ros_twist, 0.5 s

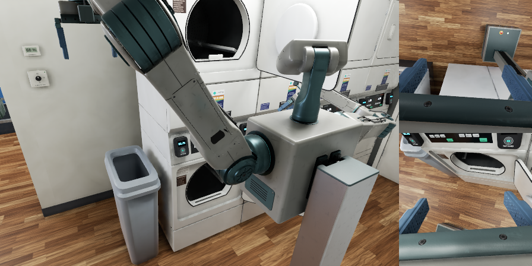R 555 -494 1254, 49 45 -75, 32 -89 -33, 110. L 352 529 1640, 0 0 -100, 0 -100 0, 110. Camera -373 591 1726, 79 -44 -43, -48 -88 2

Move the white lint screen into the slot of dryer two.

right_twist: {linear: {x: 0.145, y: 0.179, z: 0.010}, angular: {x: 0.25, y: -0.59, z: -0.02}}
right_gripper: {position: 0.110}
left_twist: {linear: {x: 0.000, y: 0.000, z: 0.000}, angular: {x: 0.00, y: 0.00, z: 0.00}}
left_gripper: {position: 0.110}
